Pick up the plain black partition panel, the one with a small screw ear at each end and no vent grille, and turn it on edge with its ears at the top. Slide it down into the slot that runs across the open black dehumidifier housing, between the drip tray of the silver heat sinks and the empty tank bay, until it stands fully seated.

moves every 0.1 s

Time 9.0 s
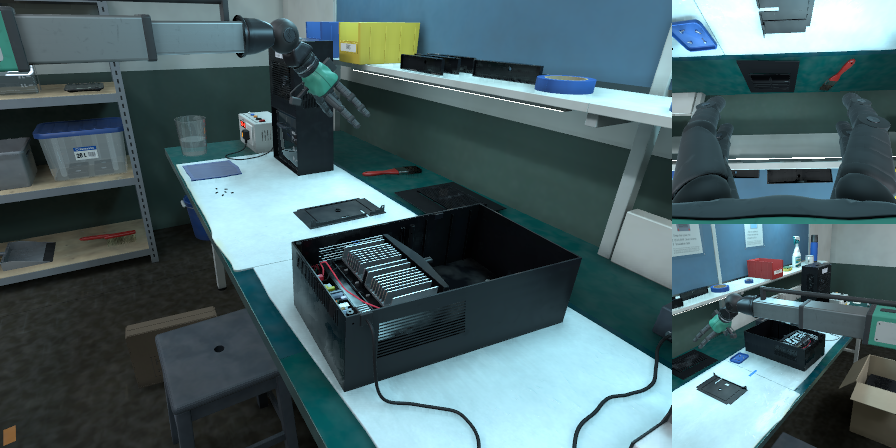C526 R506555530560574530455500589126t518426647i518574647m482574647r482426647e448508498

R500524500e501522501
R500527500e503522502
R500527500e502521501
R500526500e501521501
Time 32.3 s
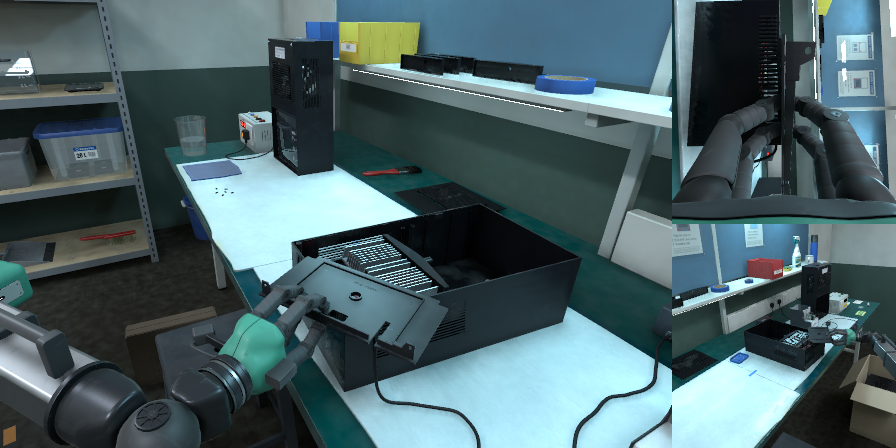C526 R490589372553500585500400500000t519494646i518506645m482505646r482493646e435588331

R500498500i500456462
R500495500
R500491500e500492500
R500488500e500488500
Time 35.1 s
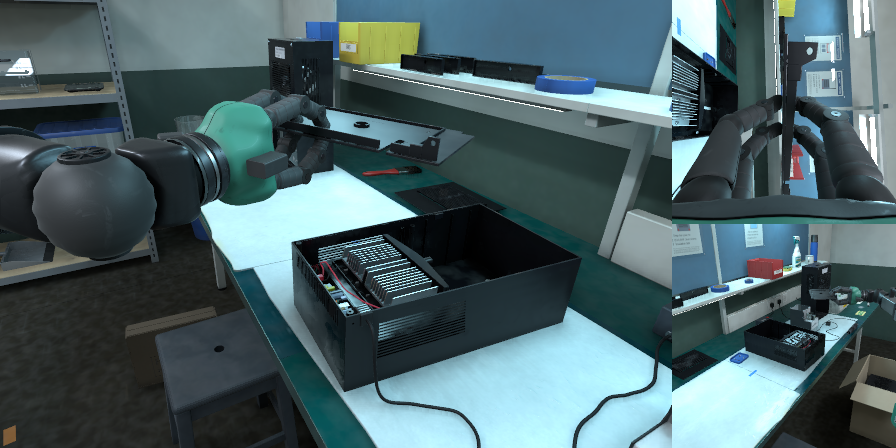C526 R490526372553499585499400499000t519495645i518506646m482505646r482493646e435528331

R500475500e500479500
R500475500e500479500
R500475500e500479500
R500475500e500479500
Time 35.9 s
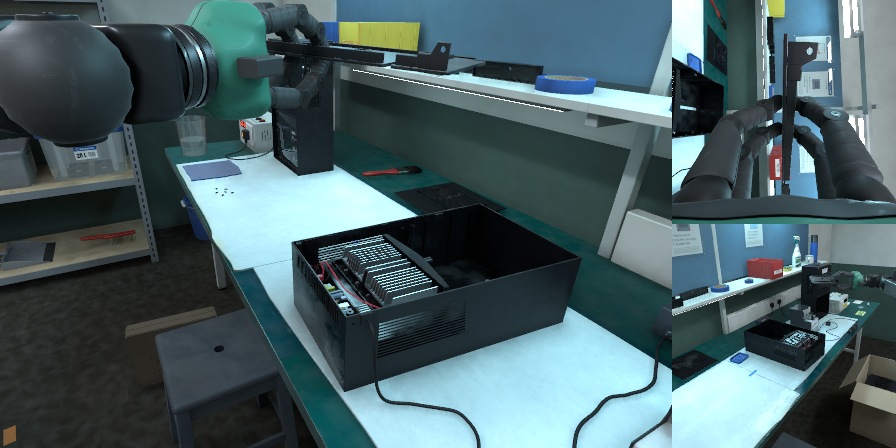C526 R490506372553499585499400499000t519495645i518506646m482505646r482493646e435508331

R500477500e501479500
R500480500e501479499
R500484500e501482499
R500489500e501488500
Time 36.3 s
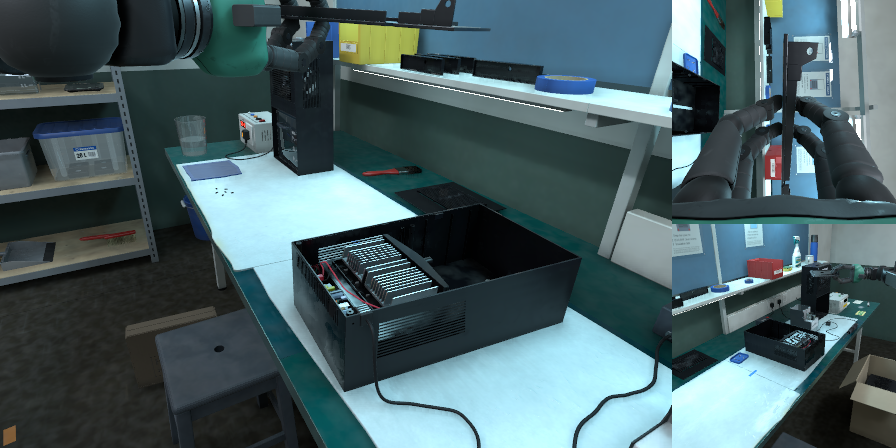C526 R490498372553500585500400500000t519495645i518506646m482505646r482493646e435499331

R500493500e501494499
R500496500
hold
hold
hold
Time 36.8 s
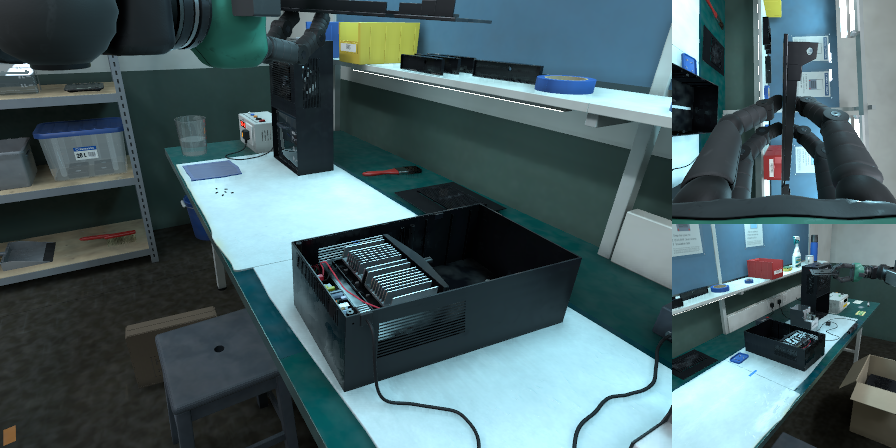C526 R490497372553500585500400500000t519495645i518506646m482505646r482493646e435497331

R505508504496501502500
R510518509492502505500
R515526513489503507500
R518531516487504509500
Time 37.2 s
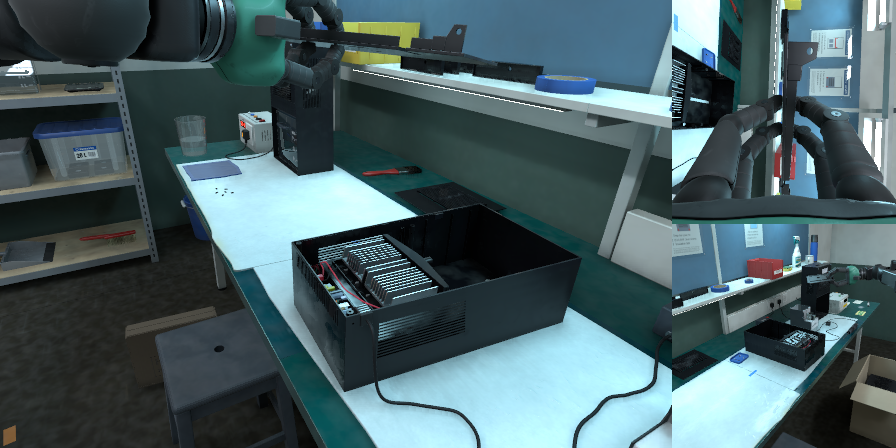C526 R496506376556515582508401512000t519495645i518506646m482505646r482493646e438497335

R520534517486505510500
R520534517486505510500
R519533518486504510500
R519532519486504510500
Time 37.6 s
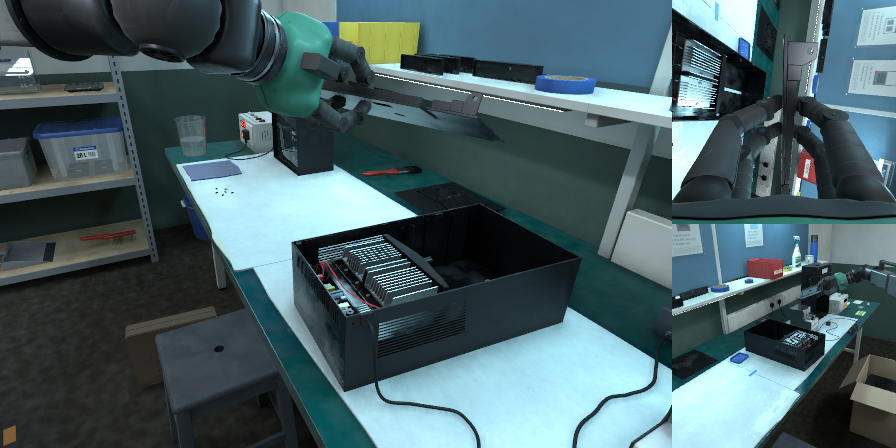C526 R504522384556540572525408531000t519495645i518506646m482505646r482493646e445497346

R519531519486504511500
R519530519487504511500t499533476i500456461m500454459r500545462
R519529520487504511500
R519528520487505511500
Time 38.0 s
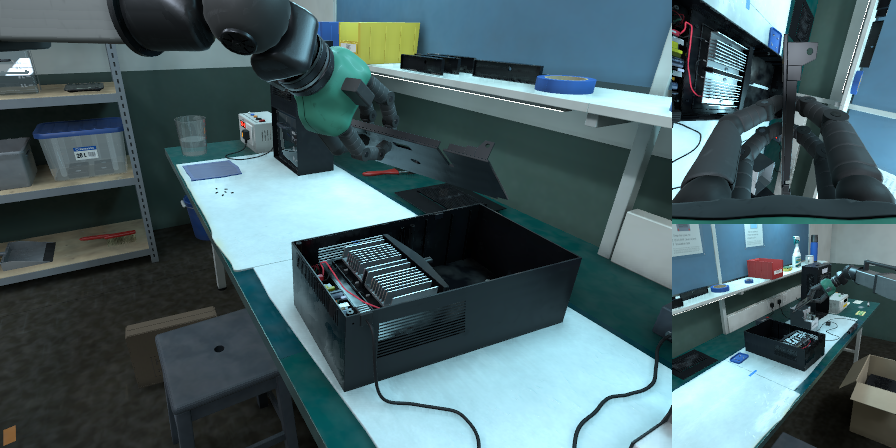C526 R513536392552562559542422546000t518495645i518506645m482505646r482493646e455497360

R519526521487505512500
R519524521488504512500
R519522521488504512500
R518521521488504512500
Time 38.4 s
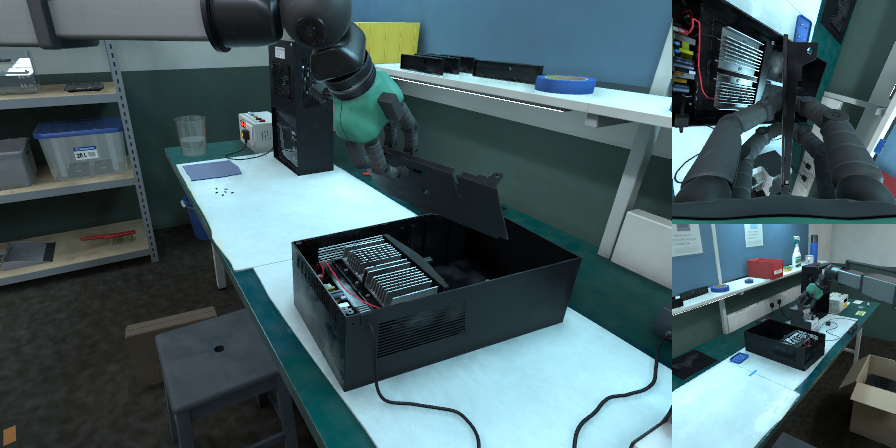C526 R521547401542580542558440556000t518495645i518506645m482505646r482493646e469497376

R518519522488504512500
R518517523488504512500
R518515524488504512500
R518513524489504513500
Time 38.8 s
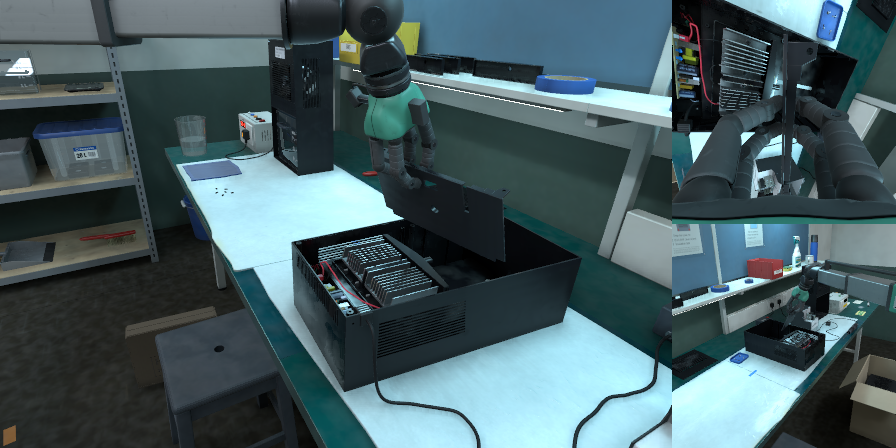C526 R529554410528593524571463560000t518495645i518506645m482505646r482493646e484497394

R518511523489504513500
R518509523489504513500
R517506525490504513500
R517504525490504513500
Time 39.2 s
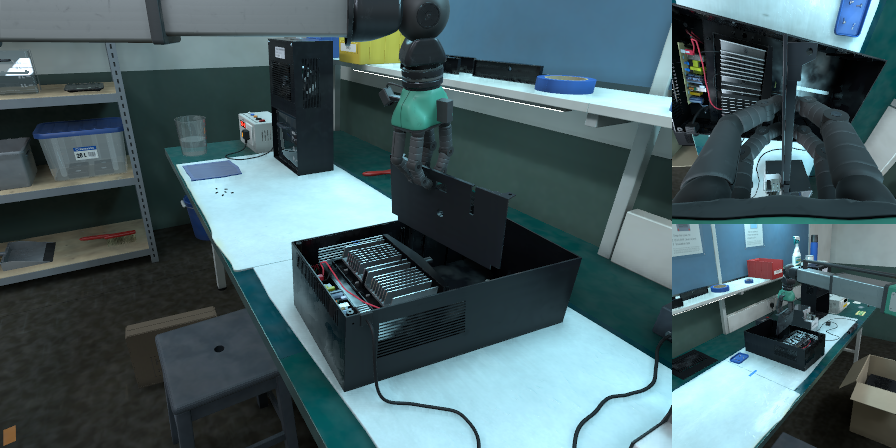C526 R536558421509599508579488560000t518495645i518506645m482505646r482493646e503497412

R514502521491504512500
R510501516494503509500
R505500508497501505500
hold
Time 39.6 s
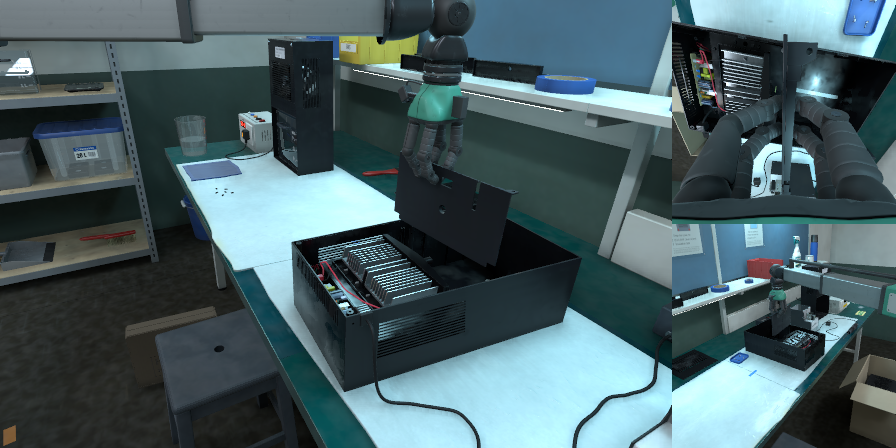C526 R540559426498600499582502557000t518495645i518506645m482505646r482493646e516497424

R500500500
hold
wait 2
R500502500
R500509500e499509500
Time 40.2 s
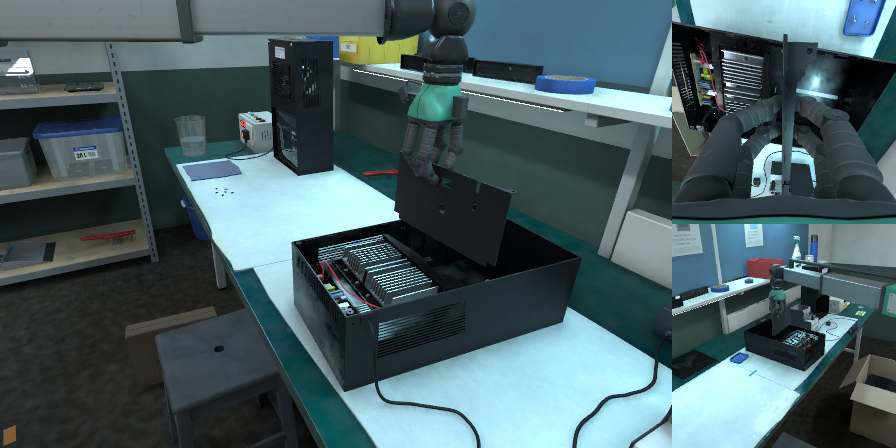C526 R540559426498600500582502557000t518495645i518506645m482505646r482493646e516497424

R500516500e499516500
R500518500e499518500
R500513500e499513500
hold
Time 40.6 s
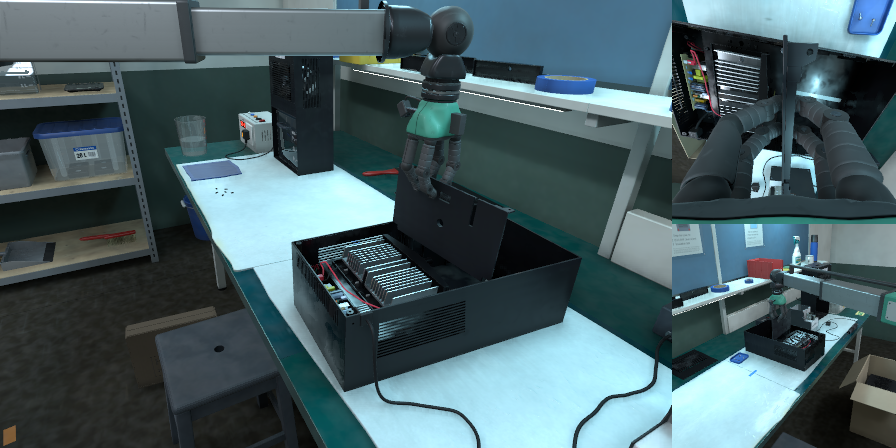C526 R540565426498600500582502557000t518495645i518506645m482505646r482493646e516504424

hold
hold
hold
hold
R500498500
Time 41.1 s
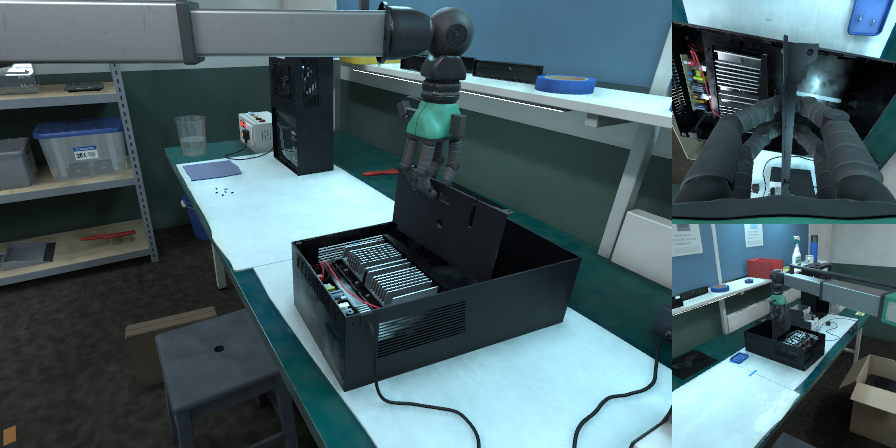C526 R540565426498600500582502557000t518495645i518506645m482505646r482493646e516504423

R500494500e498494502
R500491500e499491502
R500493501499500499500e499494502
hold
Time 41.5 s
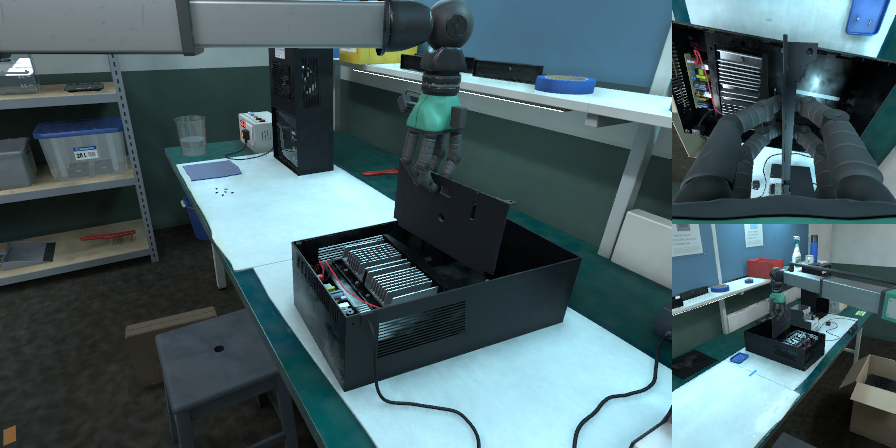C526 R540562426498600499582502557000t518495645i518506645m482505646r482493646e516501424

R500500500
hold
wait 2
R499500500499499499500
R499500499499498498500
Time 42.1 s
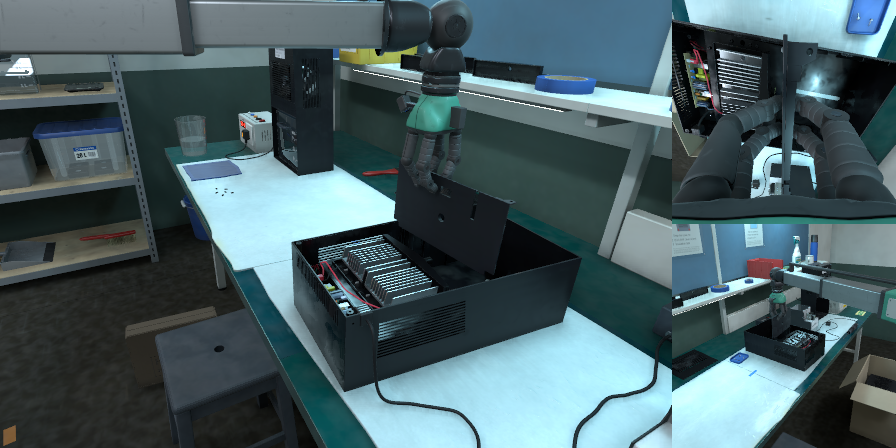C526 R540563426499600499582502558000t518495645i518506645m482505646r482493646e515501424

R499500499500498498500
hold
Rt501533476i500456462m500454458
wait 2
R500501500
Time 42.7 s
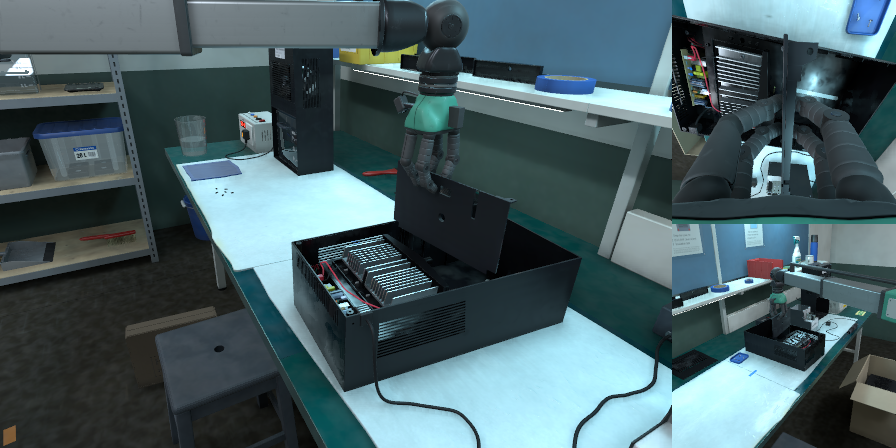C526 R539563426501600499581500559000t519495645i518506645m482505646r482493646e514501424

R500506500e500506501
R500510500e499510501
R500508500e499508501
hold
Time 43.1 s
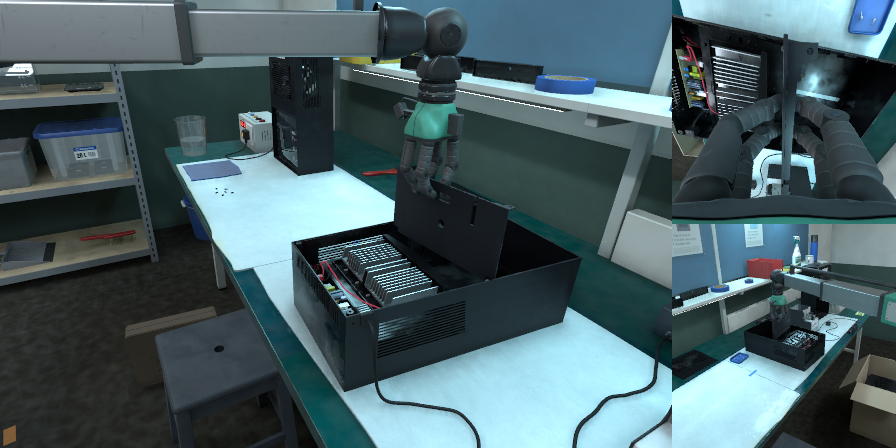C526 R539566426501600499581500559000t519495645i518506645m482505646r482493646e514504424

hold
hold
hold
R501500501500505500500
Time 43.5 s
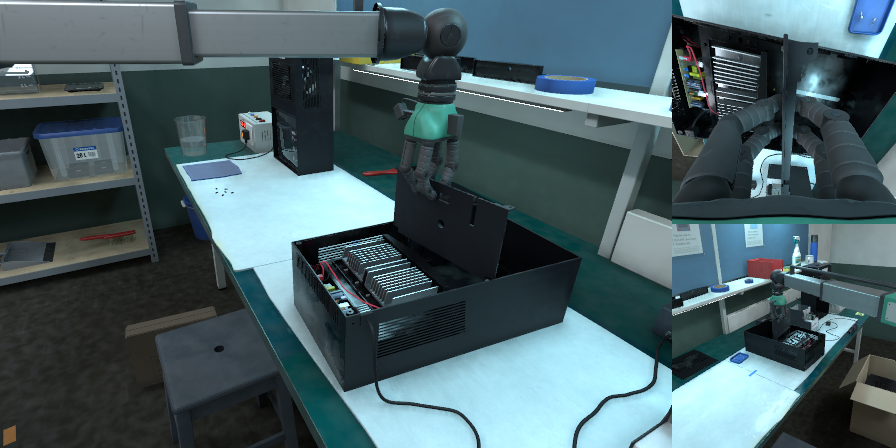C526 R539566426501600499581500558000t519495645i518506645m482505646r482493646e514504424

R503500502500510500500
R504500503500512500500
R504500502500511500500
R502500501500507500500
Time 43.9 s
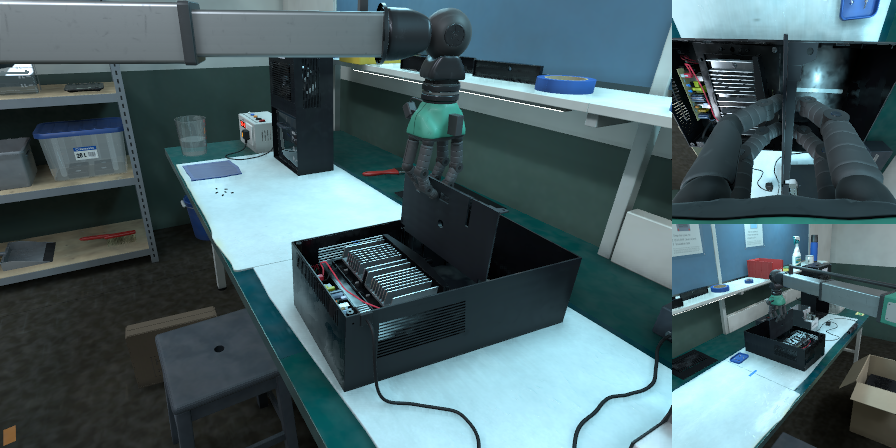C526 R541566427500600499590500544000t519495645i518506645m482505646r482493646e516504425

hold
hold
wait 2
R500500500500498500500
R501500500500496500500
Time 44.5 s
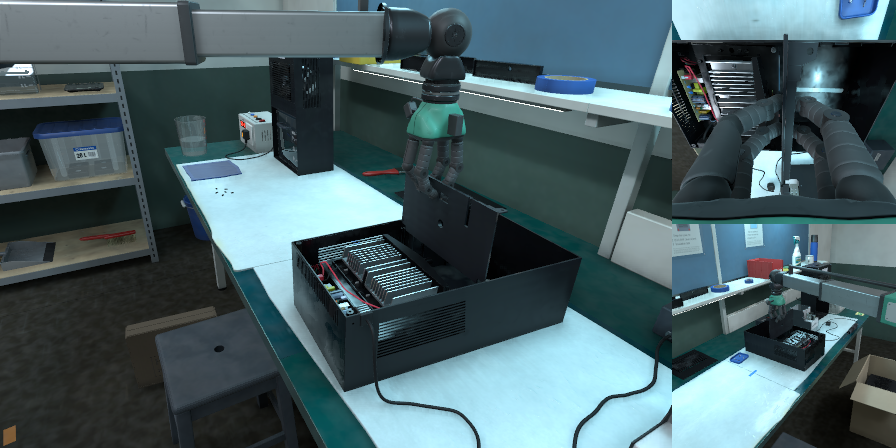C526 R541566427500600499589500545000t519495645i518506645m482505646r482493646e516504425

R501500500500499500500
R500500500500502500500t499532477
R500500500500502500500
hold
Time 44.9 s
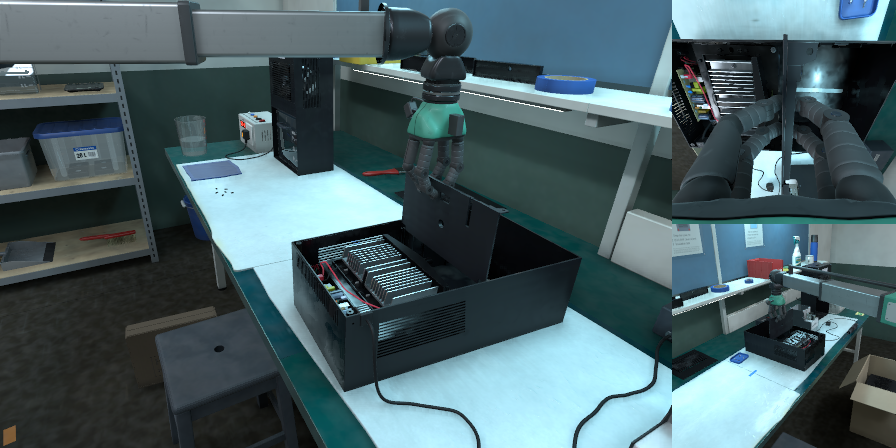C526 R541566427500600499590500544000t518495645i518506645m482505646r482493646e516504425

R500500500
hold
hold
R500500500499501500500
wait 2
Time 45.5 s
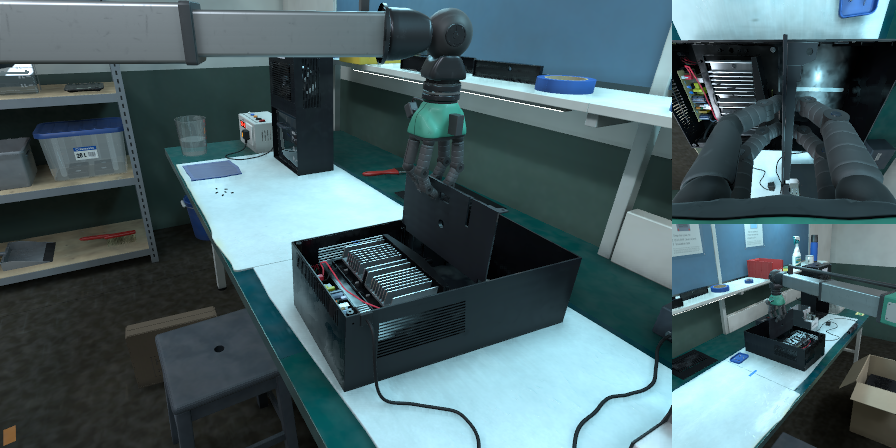C526 R541566427500600498590501544000t518495645i518506645m482505646r482493646e516504425

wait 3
R500501500
R500502500
R500503500
R500503500
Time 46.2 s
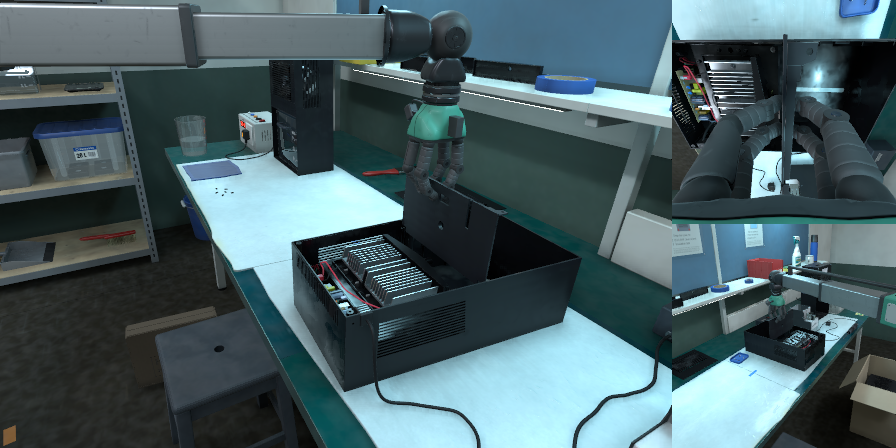C526 R541567427500600498590501544000t518495645i518506645m482505646r482493646e516505425

R500503500
R500504500
R500505500
R500504500
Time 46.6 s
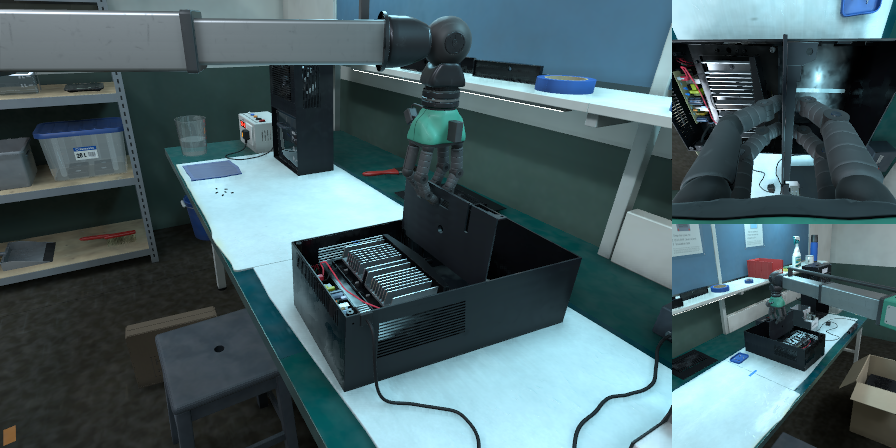C526 R541569427500600498590501544000t518495645i518506645m482505646r482493646e516507425

R500504500
R499503500
R500503500
hold
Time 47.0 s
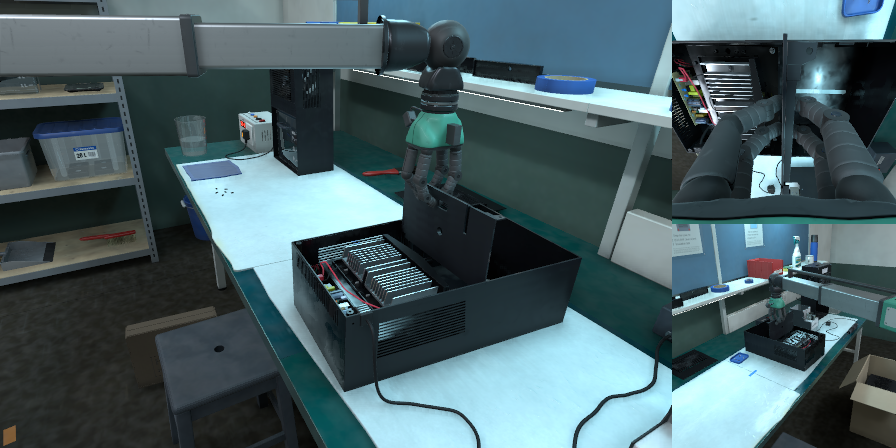C526 R541570427500600498590501544000t518495645i518506645m482505646r482493646e516508426

hold
hold
hold
R500503500e499504500
R500510500e499510500
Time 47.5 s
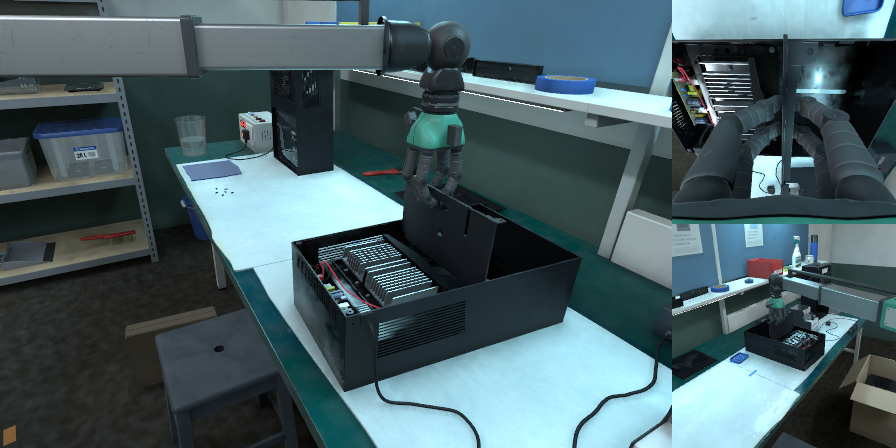C526 R541570427500600498590501544000t518495645i518506645m482505646r482493646e516509425

R500517500e499517500
R500524500e499520500
R500528500e499522500
R500528500e499522500
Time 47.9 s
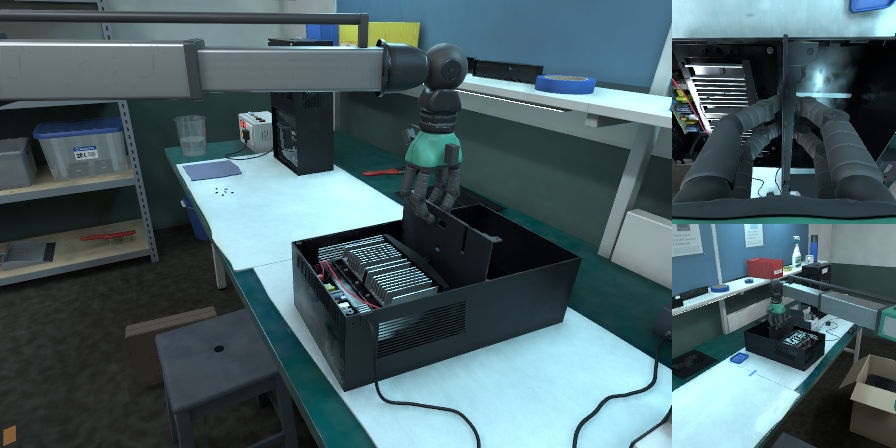C526 R541579427500600498590501544000t518495645i518506645m482505646r482493646e516517425

R500528500e499521500
R500528500e499521500
R500528500e499521500
R500528500e500521500
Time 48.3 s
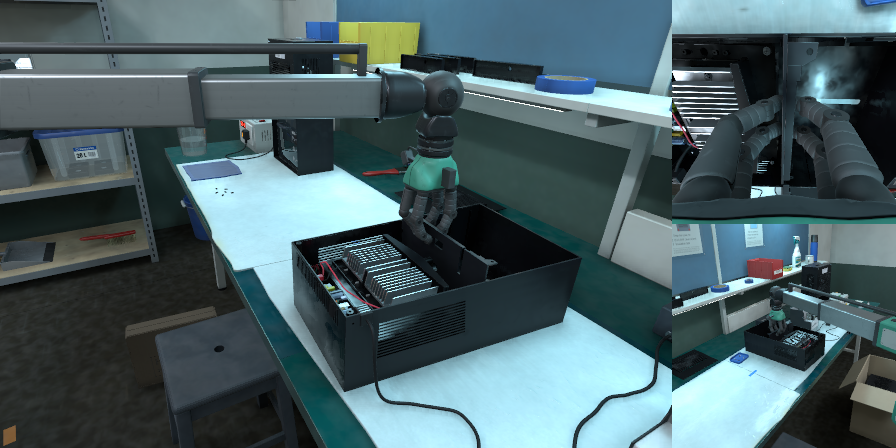C526 R541589427500600498590501544000t518494645i518506645m482505646r482493646e516527425

R500525500e500521501
R500519500i500456463m500454457e500519501
hold
Rt500533475i500456462m500455459r500546461
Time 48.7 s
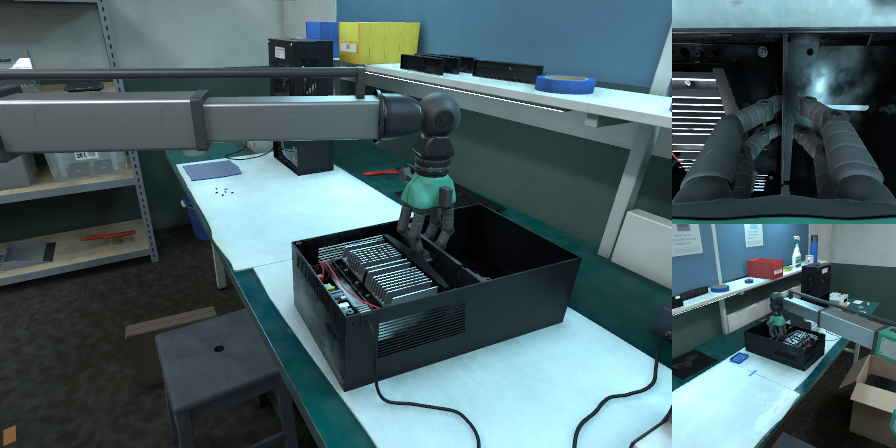C526 R541596427500600498590500544000t518495645i518506645m482505646r482493645e516535425

hold
hold
Rt500517490i500471481m500469479r500531480
Rt500486501i500510500m500508500r500491500
Rt500481501i500509499m500509499r500491499
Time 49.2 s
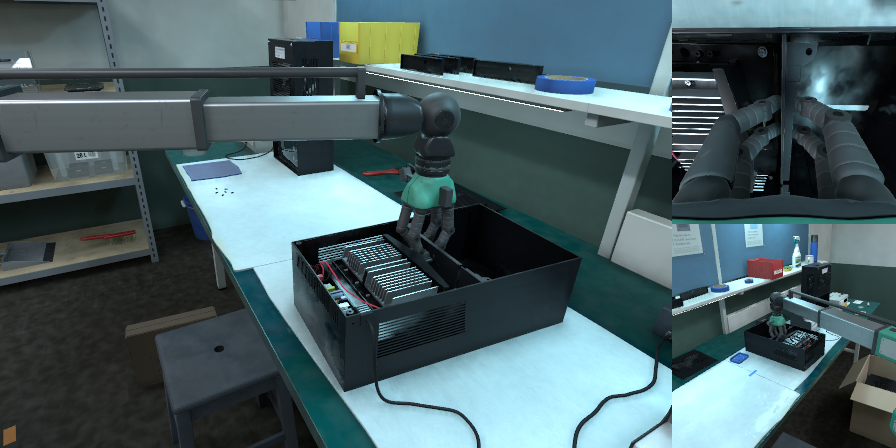C526 R541596427500600498590500543003t519489645i518508644m482506645r482490645e516535425

Rt500479501i500509499m500509499r500491499
Rt500494501i500513501m500512501r500491500
Rt500508500i500511502m500512502r500491502
Rt500516499i500507502m500508502r500493504
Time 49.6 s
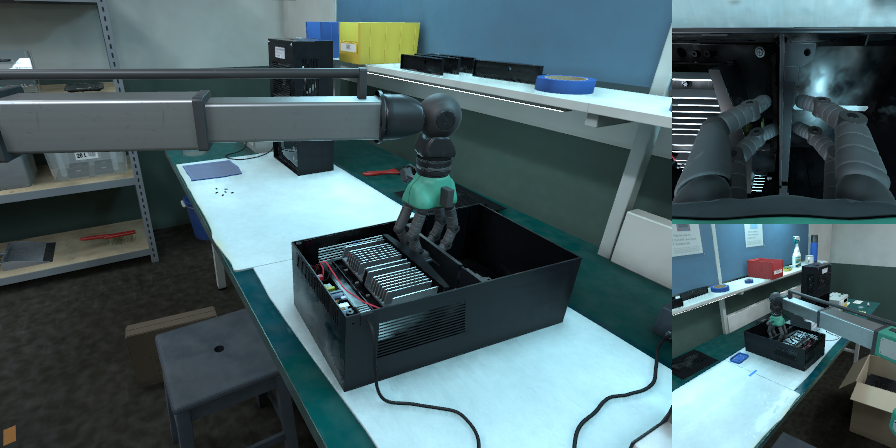C526 R542596427500600498590501544024t519482646i518522645m482520646r482487644e517535426

Rt500511500m500503502r500499504
R498500499t500504500i500500501r500503503
Rr500505502
Rr500506500
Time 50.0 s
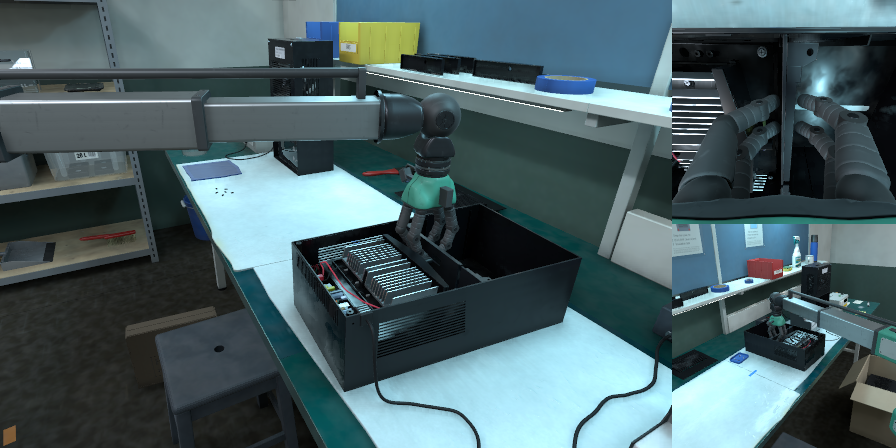C526 R541596427500600498590501544018t519489646i518523647m482521647r482489648e516535425

Rt500499500r500502499
Rm500501499r500498498
R501497500m500501500r500495498e500497500
R501490500m500501500r500496498e500490500
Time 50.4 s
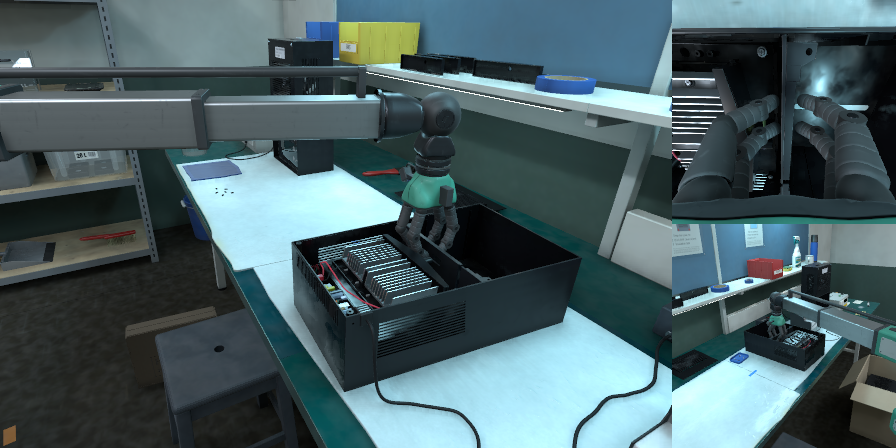C526 R541595427500600498590501544019t519488646i518523647m482522647r482488646e516534425

R500482500r500498500e500483500
R499476500r500500501e499479501
R500471500t500499500e499478501
R500472500m500501500e500478501
